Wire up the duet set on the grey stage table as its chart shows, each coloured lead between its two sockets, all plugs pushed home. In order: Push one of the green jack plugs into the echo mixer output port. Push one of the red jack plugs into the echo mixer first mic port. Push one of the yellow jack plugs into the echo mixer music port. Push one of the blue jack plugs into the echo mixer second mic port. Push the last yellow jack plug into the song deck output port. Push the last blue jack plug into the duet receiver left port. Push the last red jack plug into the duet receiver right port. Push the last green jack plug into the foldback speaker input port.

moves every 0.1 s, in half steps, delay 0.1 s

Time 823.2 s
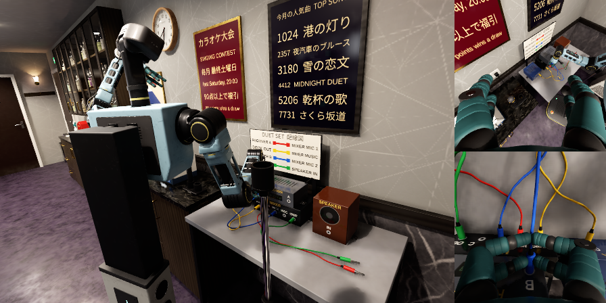C516 R529636506500600501425499566000t519495610i519508610m481511608r481489608e504593434 L413488566575566501501500400112t519566631i519434631m481434631r481566631e345514532

hold
Rt500503498
R499502498t500497499i500501498m500501500r500499500
Rt500489499i500508499m500506501r500494501
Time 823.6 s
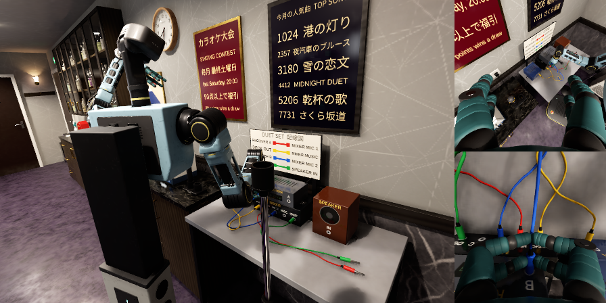C516 R528636506500600501425499566000t519495610i519508610m481511608r481489608e504593434 L413488566575566501501500400112t519566631i519434631m481434631r481566631e345514532

Rt500487499i500512499m500508501r500492501
Rt500489500m500508501r500492501
Ri500506500m500505501
Rm500502500r500498500
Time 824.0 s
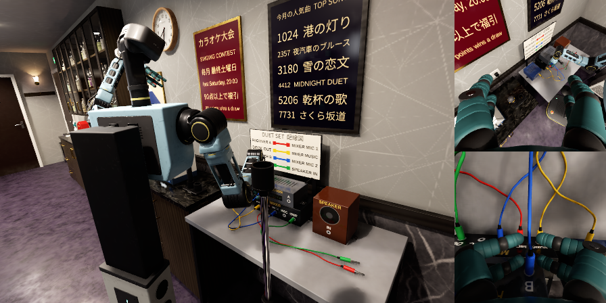C516 R528637506500600501425499566017t519483609i519517609m481518609r481482609e504593434 L413488566575566501501500400112t519566631i519434631m481434631r481566631e345514531

hold
R501494496t500494500i500506500m500505500r500495500
R498476492t500492503i500509503m500508503r500493503
R495456481502504499500r500493503
R501454448516516500500t500496502e478510446
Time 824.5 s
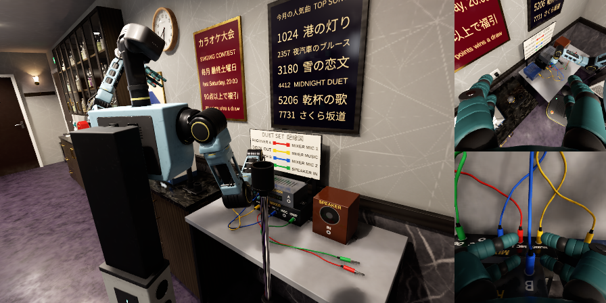C516 R528636506500600501425500566027t519478609i519521609m481522609r481478609e504593434 L413488566575566501501500400112t519566631i519434631m481434631r481566631e345514531

R510462411531532498500i500502501e451516393
R525478374545550497500r500499500e420512343
R539488347551562491500e392496324
R558494336544570480500e382478334
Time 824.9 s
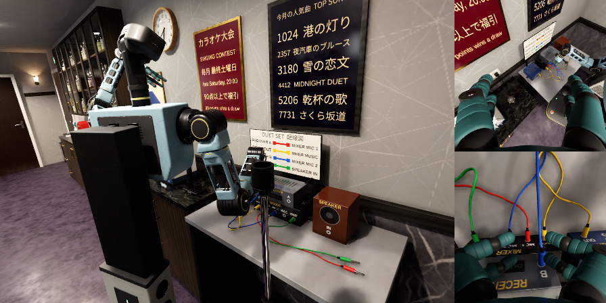C516 R529630496501599514434491574038t519472612i519527612m481527612r481473612e498595421 L413488567575566501501500400112t519566631i519434631m481434631r481566631e345514531

R576496333530576472500e386466366
R597496340506578467500e418470416
R611498347483578467500e455482462
R625502354463578470500
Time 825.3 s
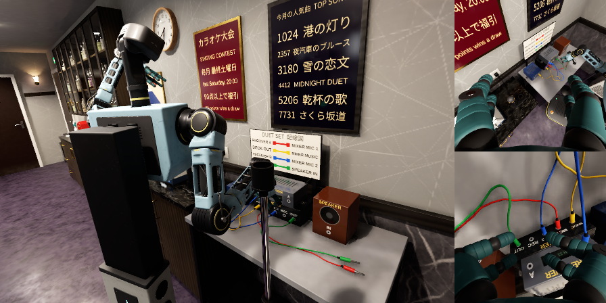C516 R537629476517594529459479589039t519472612i519527612m481527612r481473612e481592399 L413488566575566501501500400112t519566631i519434631m481434631r481566631e345514532

R630506358453578477500
R633514360452578490500
R629522363459578502500
R622540367477576516500
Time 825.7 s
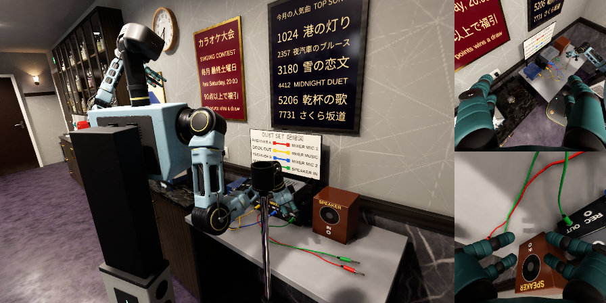C516 R559630451537593498501502600039t519472612i519527612m481528612r481473612e484592400 L413488566575566501501500400112t519566631i519434631m481434631r481566631e345514532

R613556371495574528500
R599570381515568533500
R588576394529562534500
R572572411537554530500
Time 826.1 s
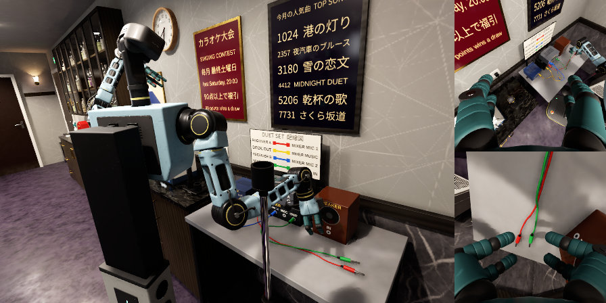C516 R575636433524595479534512593039t519472612i519527612m481528612r481473612e498593407 L413488566575566501501500400112t519566631i519434631m481434631r481566631e345514531

R559562427537544523500
R543548443531534517500
R533534458523524510500
R518520475
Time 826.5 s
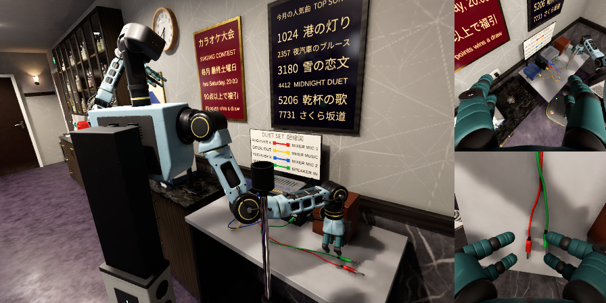C516 R587648419502600494559503581039t519472612i519527612m481528612r481473612e510591410 L414488566575566501501500400112t519566631i519434631m481434631r481566631e345514531

R509510487
hold
hold
hold
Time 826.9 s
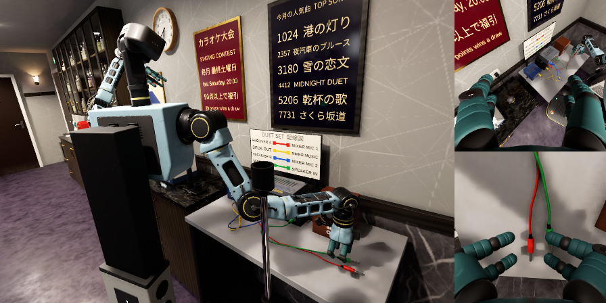C516 R589651416500600500563500577039t519472612i519527612m481528612r481473612e513589410 L414488566575566501501500400112t519566631i519434631m481434631r481566631e345514531

hold
R500526500t500503498i500497498m500497498r500503498
R500552500500502500500
R500568500t500503498i500497498m500497498r500503498
R500568500t500503499i500497499m500497499r500503499
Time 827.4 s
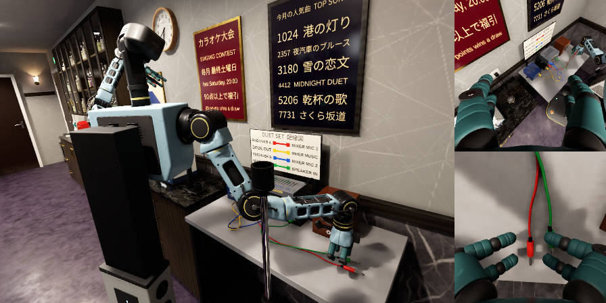C516 R589655416500600500564500577034t519475610i519525610m481525610r481475610e514589411 L414488566575566501501500400112t519566631i519434631m481434631r481566631e345514531

R500554500t500503499i500497499m500497499r500503499
R498538501t500504499i500496499m500497499r500504499
R498522499t500505499i500495499m500494499r500506499
Rt500505500i500495500r500505500
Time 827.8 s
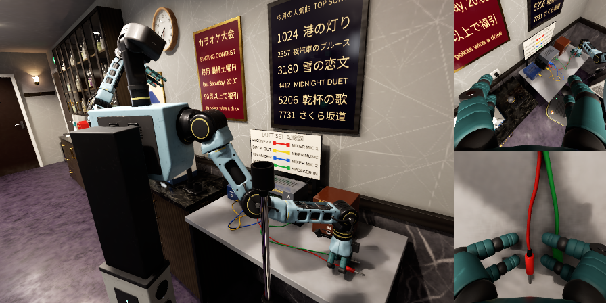C516 R589664416500600500564500577027t519479609i519522609m481522609r481478609e516588412 L414488566575566501501500400112t519566631i519434631m481434631r481566631e345514531

Rt500505500i500495500m500495500r500505500
Rt500505500i500495500m500496500r500505500
Rt500505500i500496500m500495500r500505500
Rt500504501i500496501r500504501
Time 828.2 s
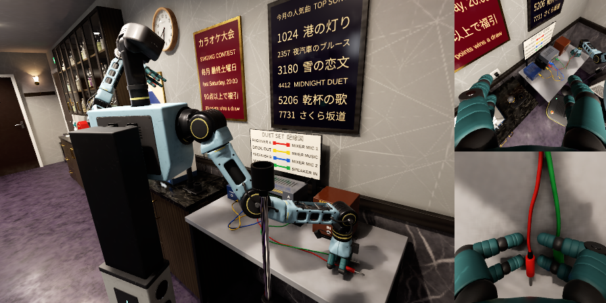C516 R589664416500600500564500577014t519485608i519516608m481516608r481484608e516588412 L413488566575566501501500400112t519566631i519434631m481434631r481566631e345514531

Rt500504501i500496501m500496501r500504501
Rt500504501i500496501m500498501r500499501
Rt500505500i500495500m500501500
Rt500505500i500495500
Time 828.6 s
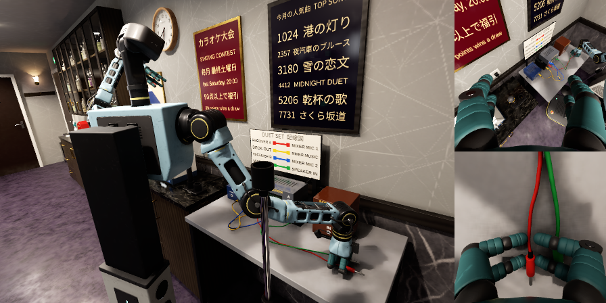C516 R589664416500600500564500577006t519489609i519512609m481514609r481487609e516588412 L413488566575566501501500400112t519566631i519434631m481434631r481566631e345514531

Rt500505500i500495500
Rt500505500i500495500
Rt500500501i500497500
Rt500505495i500491493m500491494r500510494
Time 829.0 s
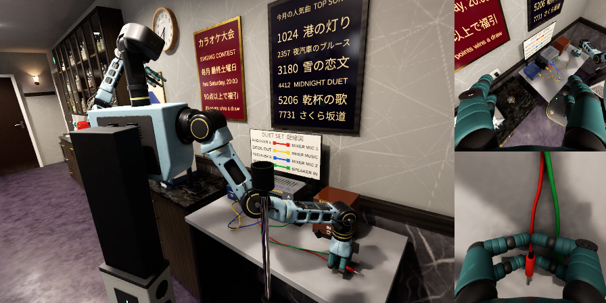C516 R589664416500600500564500577000t519494610i519509609m481515609r481486609e516588412 L413488566575566501501500400112t519566631i519434631m481434631r481566631e345514531

Rt500511490i500483485m500482487r500518486
R498490499t500515485i500479477m500478480r500522479
R498464499t500514487i500480480m500480482r500520481
R490434509497492488500
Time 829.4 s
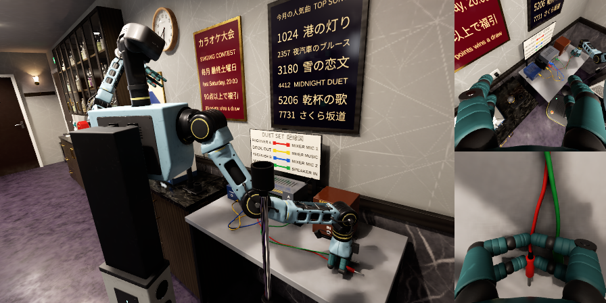C516 R589664416500600500564500577000t519495608i519507608m481511607r481489608e516588412 L414488566575566501501500400112t519566631i519434631m481434631r481566631e345514532

R474412527492476471500e409532485
R453402550489460451500
R434400571488446437500
R418408588489436435500
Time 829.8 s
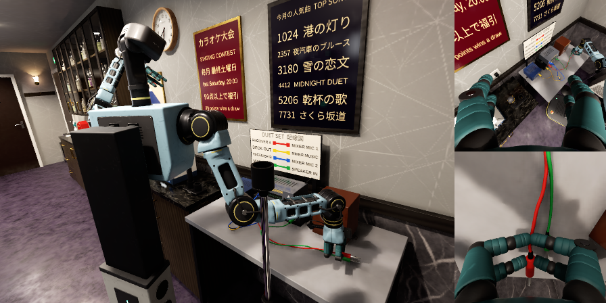C516 R586651421516599497554494584000t519495608i519507608m481511607r481489608e505592410 L414488566575566501501500400112t519566631i519434631m481434631r481566631e345514531

R405420601493424442500
R393442613493412458500
R386462619490404476500
R383478622484398496500
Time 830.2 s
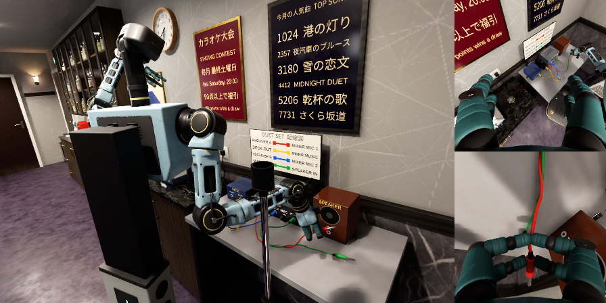C516 R573640436544590504514489598000t519495608i519507608m481511607r481489608e481593403 L413488566575566501501500400112t519566631i519434631m481434631r481566631e345514532

R383484624481396513500
R391484620476400533500e556500485
R403478610471408547500
R420474597467420554500
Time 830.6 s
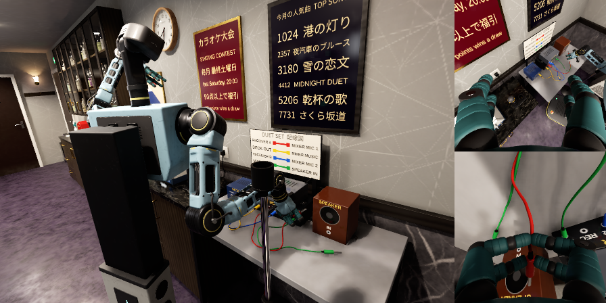C516 R555637455533593515463499593000t519495608i519507608m481511607r481489608e479590396 L413488566575566501501500400112t519566631i519434631m481434631r481566631e345514532

R437472583464432553500
R461482564467448542500
R486496549477466529500
R502508532
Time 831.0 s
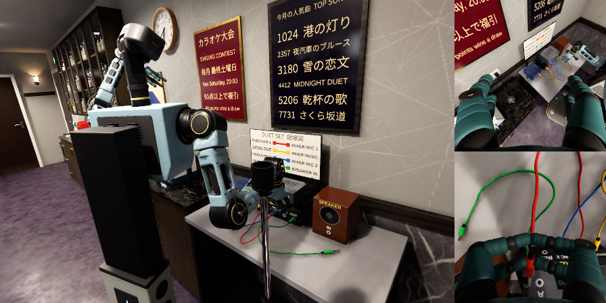C516 R545634468505600504434501575000t519495608i519506607m481511607r481489608e495593404 L414488566575566501501500400112t519566631i519434631m481434631r481566631e345514532

R507508519
hold
hold
hold
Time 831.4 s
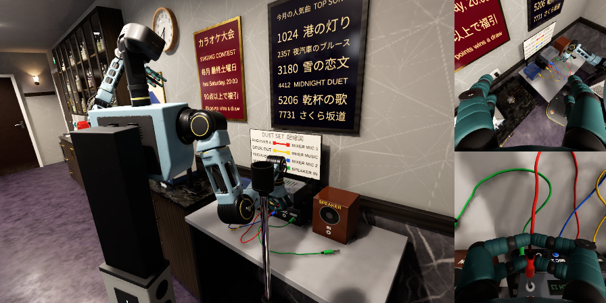C516 R546635471500600500430500571000t519495608i519506607m481511607r481489608e501593410 L413488566575566501501500400112t519566631i519434631m481434631r481566631e345514531

hold
R510508506502496499500
R520514511502492499500
R525514516502490499500
R526508520
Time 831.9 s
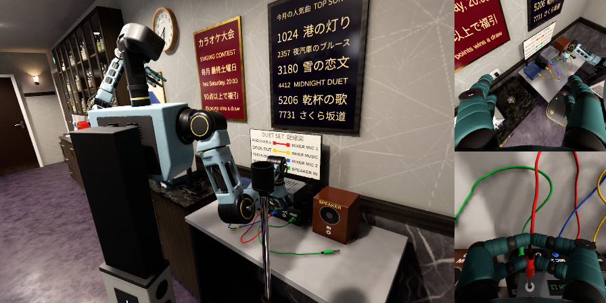C516 R547636472500600500429500570000t519495608i519506607m481511607r481489608e502593411 L413488566575566501501500400112t519566631i519434631m481434631r481566631e345514531

R524504521
R525500523
R525500523
R527498524
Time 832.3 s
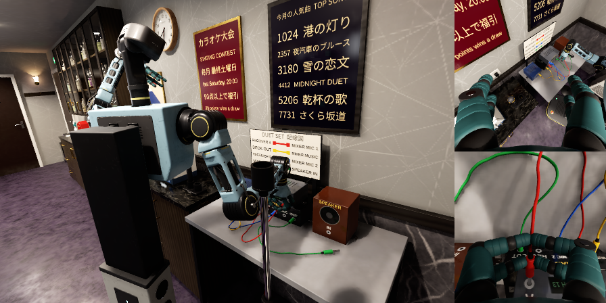C516 R551637475500600501426500568000t519495608i519506607m481511607r481489608e506593414 L413488566575566501501500400112t519566631i519434631m481434631r481566631e345514531

R527498526
R527498526
R524498521
hold
